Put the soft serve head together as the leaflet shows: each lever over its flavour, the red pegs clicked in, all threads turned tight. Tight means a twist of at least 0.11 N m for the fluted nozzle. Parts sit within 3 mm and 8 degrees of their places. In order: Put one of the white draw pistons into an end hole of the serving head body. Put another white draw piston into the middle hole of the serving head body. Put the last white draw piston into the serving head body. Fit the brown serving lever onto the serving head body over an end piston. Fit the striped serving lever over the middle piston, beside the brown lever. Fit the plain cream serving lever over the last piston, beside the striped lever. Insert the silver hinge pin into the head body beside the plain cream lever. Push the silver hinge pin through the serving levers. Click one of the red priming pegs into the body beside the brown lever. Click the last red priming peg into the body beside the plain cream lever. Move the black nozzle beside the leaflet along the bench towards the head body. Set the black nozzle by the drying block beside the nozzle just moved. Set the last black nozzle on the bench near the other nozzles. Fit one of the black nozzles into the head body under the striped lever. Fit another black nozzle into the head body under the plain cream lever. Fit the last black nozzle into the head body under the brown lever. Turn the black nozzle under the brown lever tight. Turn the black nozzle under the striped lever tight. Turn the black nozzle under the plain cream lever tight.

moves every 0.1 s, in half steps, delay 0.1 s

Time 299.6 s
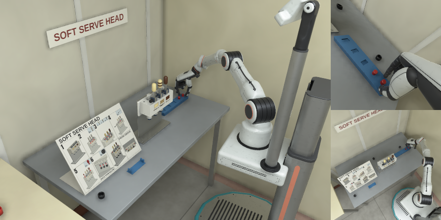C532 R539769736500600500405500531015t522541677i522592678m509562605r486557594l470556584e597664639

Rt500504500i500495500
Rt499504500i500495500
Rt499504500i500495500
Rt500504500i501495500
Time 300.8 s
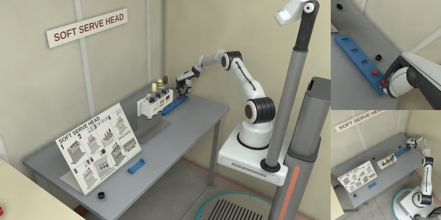C532 R539770736500600500405500531002t521549676i522582678m509562598r486557588l470557579e597664639

R501492499m500500496r500501496l500501497
R501470499
R501442496t502520494m500500496r500501496l500501497
R496416486500498500500
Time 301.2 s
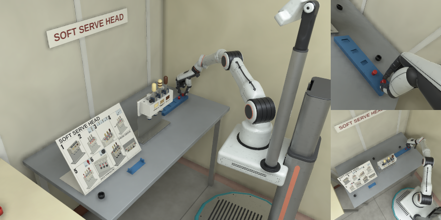C532 R539767736500600500405500531002t521549676i523582678m509562594r486558583l470558575e597662639

R490404475500496500500m500501497r499502498l500501498
R487400470500494500500
R487402467499494499500m500502498r499502499
R486402464499494499500
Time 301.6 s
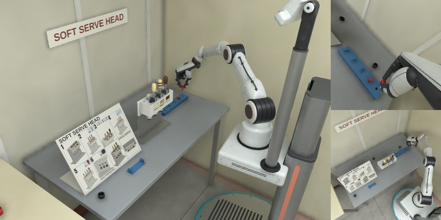C532 R537748732500600501404500529002t521549676i522582678m509563590r486560580l469559572e597650633

R485402463497492500500
R485404460497492500500
R482404457499492499500
R478408449499492499500
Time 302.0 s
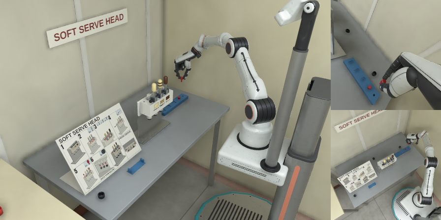C532 R534728725500600501403500524003t521549676i522582678m509565589r485561580l469559572e597639625

R477414442497492500500
R472424429497492500500
R468436424499492499500
R465448416499492499500
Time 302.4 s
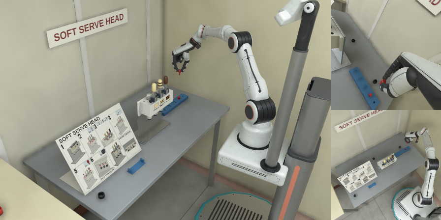C532 R529710713500600501402499519003t521549676i522582678m509565589r485561580l469559572e598628615

R462458410497492500500
R462470407497492500500
R460480406497494500500
R460490403499494499500
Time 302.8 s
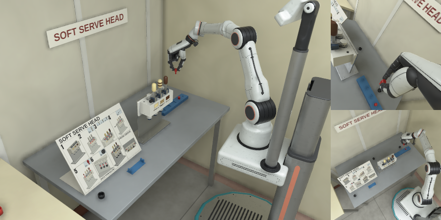C532 R521701694500600501401500514003t521549676i522582678m509565589r485561580l469559572e598618602

R459496402499492499500
R460496403497492500500
R462496405499494501500
R463498406499494501500
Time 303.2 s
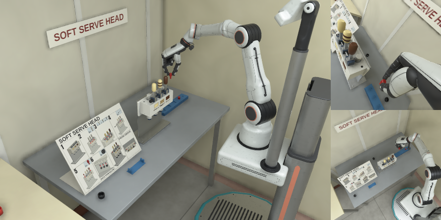C532 R513700674501600501400500509003t521549676i522582678m509565589r485561580l469559572e598612590

R465498410497494500500
R470498428497494500500
R478498449
R490498472
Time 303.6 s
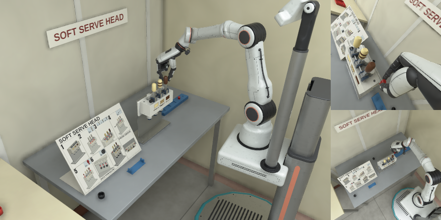C532 R505700655500600501400500505003t521549676i522582678m509565589r485561580l469559572e600608581

R499496492
hold
hold
hold
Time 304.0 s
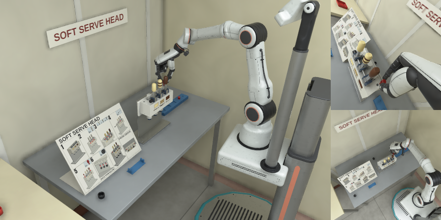C532 R504700652500600500400500504003t521549676i522582678m509565589r485561580l469559572e600608579

hold
R503500500
Rt503520493
R503500500
hold
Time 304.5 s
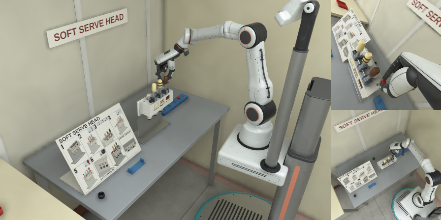C532 R504700652500600500400500504003t521549676i522582678m509565589r485561580l469559572e600608579

hold
R503510497502500504500
R504522496503500505500
R505524497
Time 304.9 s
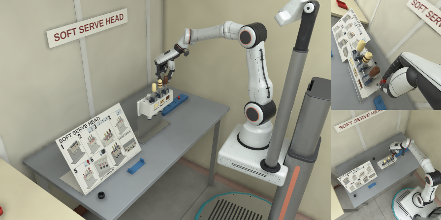C532 R504701652499600500400499504003t521549676i522582678m509565589r485561580l469559572e600608579

R504516498
R501508499
R501502499
hold
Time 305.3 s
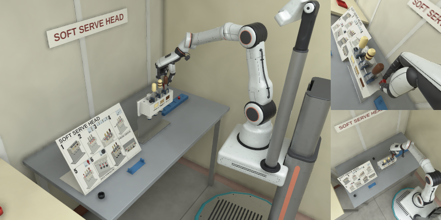C532 R504705651498600501400498504003t521549676i522582678m509565589r485561580l469559572e600608579

hold
R501508499
R501516499500500503500
R501522499
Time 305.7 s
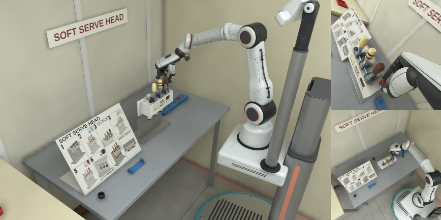C532 R504706651497600501400497504003t521549676i522582678m509565589r485561580l469559572e600608579

R504526498
R501526499
R501530499t503519494
R501526499
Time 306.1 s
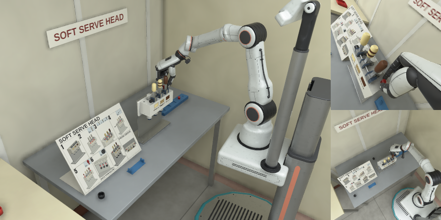C532 R504709651496600501400496504003t522550676i522582678m509565589r485561580l469559572e600608580

hold
hold
R501522499
R501516499
R501510499
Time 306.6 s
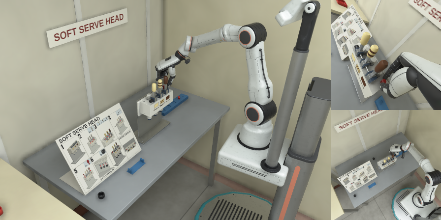C532 R504709651497600501400497504002t522550676i522582678m509565589r485561580l469559572e600608580

R501504499
R501498499
hold
hold
Rt501510497i502490497
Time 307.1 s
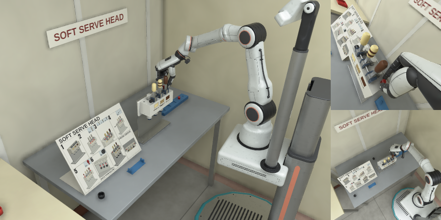C532 R504709651497600501400497504003t522549676i522582678m509564589r485561580l469559572e600608580

Rt500501500i500500501
Rt500499500i500501500
R501498499t500499500i499501500
Rt500498500i499502499
Rt500498500i499502500
Rt500494500i499507500m500498506r500499502l501498504
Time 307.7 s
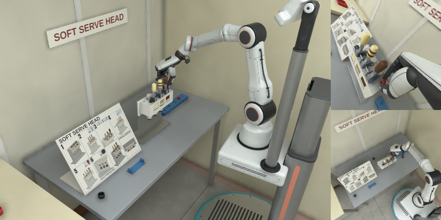C532 R504709651497600501400497504007t521546676i522585678m509564589r485561580l469559572e600608580

Rt500496500i499506500m500499505r500497509l500498504
Rm499498510r500499507l501497508
Ri500501500m499500506r500499504l500499505
Rm499502506r500500503l500500504
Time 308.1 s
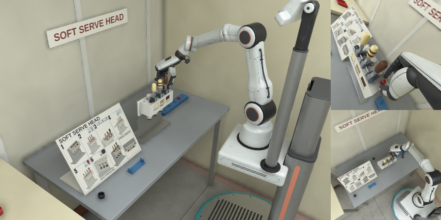C532 R504709651497600501400497504013t521542676i521592678m509562598r486559587l469556579e600608580

Rm500500503r500500503l501500502
Rm500500503r500500503l501500502
Rm500500503r500500503l501500502
Rm500500503l500500502
R504486504t500494501i500505500m499500502r500499502l501499502
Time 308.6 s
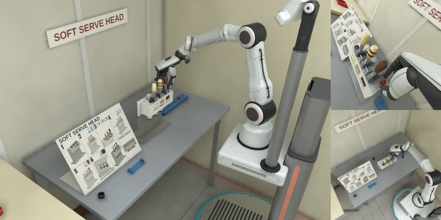C532 R504709651497600501400497504014t521542676i522592678m509563603r486558591l469556583e600608580

R506464511t500493501i500506500m499499502
R516464536t500494500r500499501
R530488566499498499500i500503500
R538514590
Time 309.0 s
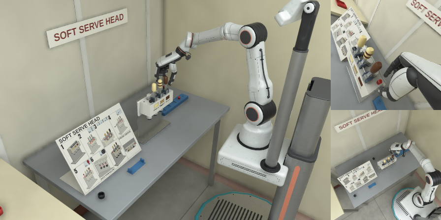C532 R505704655496600502400496504022t521536677i522597678m508562606r486557593l470555585e601608580

R541524595
R543526597
R541526592501500499500
R540526594
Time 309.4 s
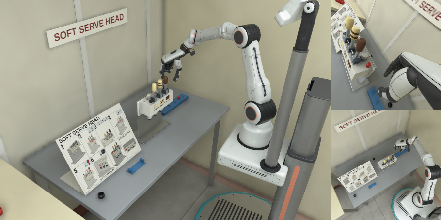C532 R513708675497600500400497503024t521535676i522598678m508562606r486557594l470555585e597614594

R540526594501498499500
R540526591
R540530591
R539536588
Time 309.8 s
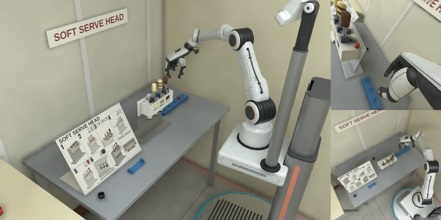C532 R521714696498600500400498502024t521535676i522598678m508562606r486557594l470555585e596624609

R538546584503500500500
R533560577501498499500
R527572566
R525584554
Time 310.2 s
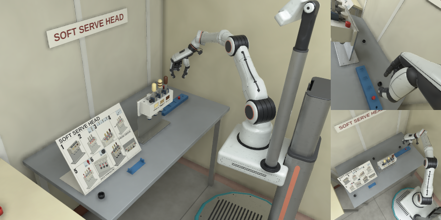C532 R529724714499600499400499501024t521535676i522598678m508562606r486557594l470555585e596638625

R518590540503500500500
R512594526
R505598515
R503586505504500498500
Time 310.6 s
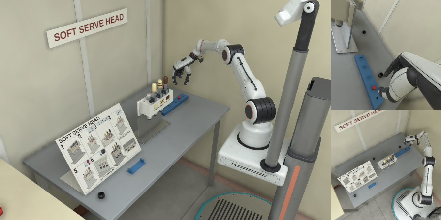C532 R533744724499600499400499500024t521535676i522598678m508562606r486557594l470555585e596654635

R500566500
R497540497503498500500
R500516497
R500500497
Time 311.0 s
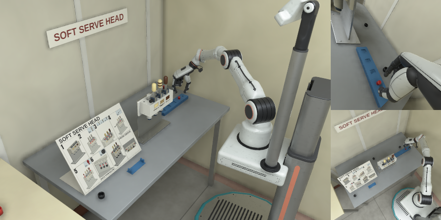C532 R534759726500600499400500500024t521535676i522598678m508562606r486557594l470555585e595662638

hold
hold
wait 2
R498496496m499500500
hold
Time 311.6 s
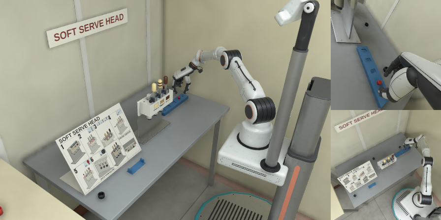C532 R533760726500600500400500499024t521535676i522598678m508562606r486557594l470555585e595661638

R500496497
Ri501500500
Rm499500500
R500500497
R493520499
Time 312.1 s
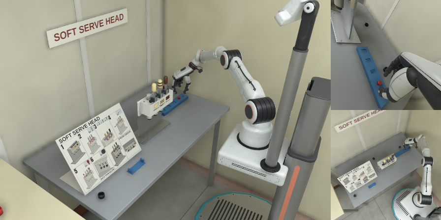C532 R533759726500600500400500499024t521535676i524598678m507562606r486557594l470555585e595661637

R487540499
R489548498i500501500
R496540499
R501522499
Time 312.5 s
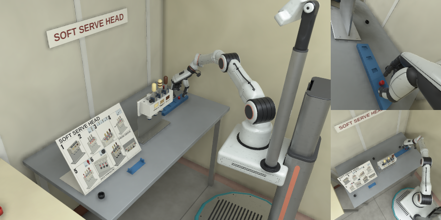C532 R531768726500600500400500499024t521535676i524598678m507562606r486557594l470555585e593666639

R501506499i501500500
hold
hold
Rt500505500i498497500
hold
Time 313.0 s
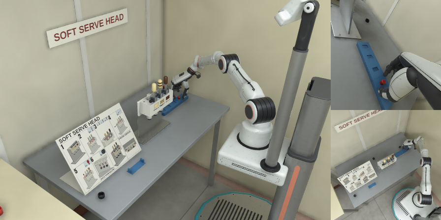C532 R531770726500600500400500499024t521535676i525598678m507562606r486557594l470555585e593668639

Rt500504500i499496499
Rt500504500i500495499
Ri500496500
Rt500504500i499498500
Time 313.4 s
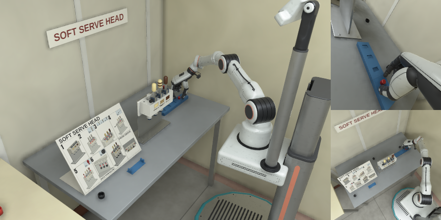C532 R531770726500600500400500499016t521541677i524594678m507561606r486557594l470555585e593668639

Rt500504500i499497500m501500500
Ri499496500
Rt500504500i499496500
Rt500504500i499495500
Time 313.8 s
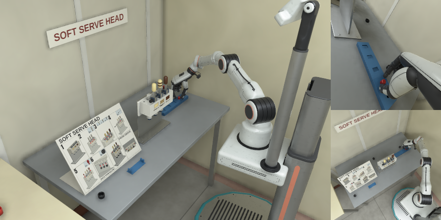C532 R531770726500600500400500499010t522545677i523592678m508561605r486557594l470555585e593668639

Rt500504500i499495500
Rt500499500i500494500m501501500
Ri500494500m500501500
Ri501493500
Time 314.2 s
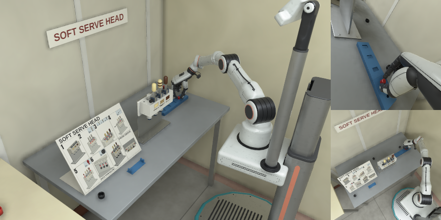C532 R531770726500600500400500499006t522547677i523586679m508562605r486557594l470555585e593668639

Ri501493500
Ri500492499m501500500
Rt500508498i500492497m501500499r500500499l500500499
Rt501517495i501487494m501500495r500500496l500500496
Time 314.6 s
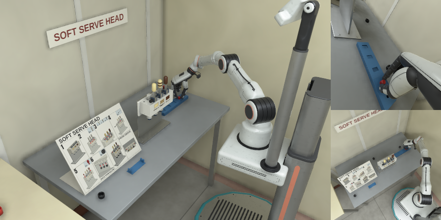C532 R531769726500600500400500499005t521545677i523580679m508562605r486557594l470555585e593668639

Rt502523493i503482493r500500496l501501496
Ri503481493m500500495r500500496l501501496
Rm500500496r500500496l501501496
Rm500500496r500501496
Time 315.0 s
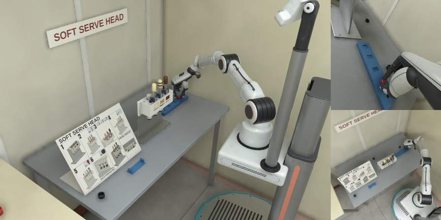C532 R531770726500600500400500499003t521548676i523581678m509562599r486557588l470556580e593668639

Rm500500496r500501496l500501497
Rm500500496r500501496l500501497
Rm500500496r500501496l500501497
R500484497m500500496r500501497l500501497
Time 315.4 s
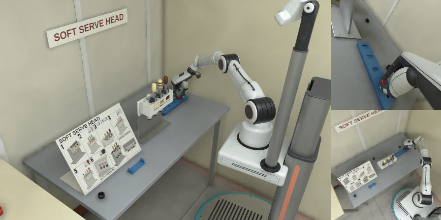C532 R531770726500600500400500499003t521548676i523581678m509563594r486558583l470558575e593668639

R501454496m500500496r499501497
R500424484500496500500
R502406464500488500500m500501498r499502499l500501499
R504406445500480500500
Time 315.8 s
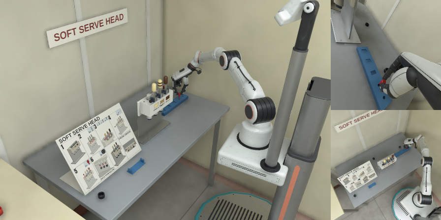C532 R531759724500600500400500497003t521548676i523581678m509563590r486559580l469559573e594662638

R503406436500476500500
R503406433497474500500
R503410433496474499500
R504410432496474499500
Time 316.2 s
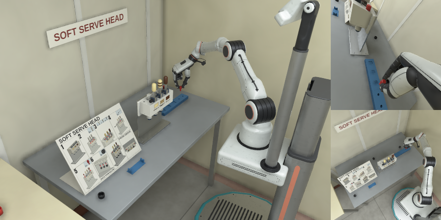C532 R532739711499600502402499480003t521548676i523581678m509564589r485560580l469560572e595645629

R504410432496474499500
R504408432496474499500
R503412433496476499500
R501412429496474499500
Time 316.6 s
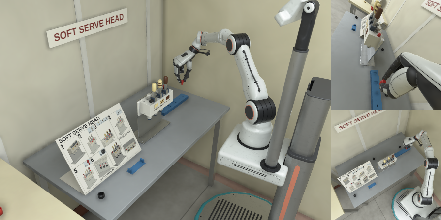C532 R533720697498600502408499462003t521548676i523581678m509564589r485560580l469560572e596633620

R500416425497474497500
R495420421497472497500
R490426414496472499500
R487434409494472498500
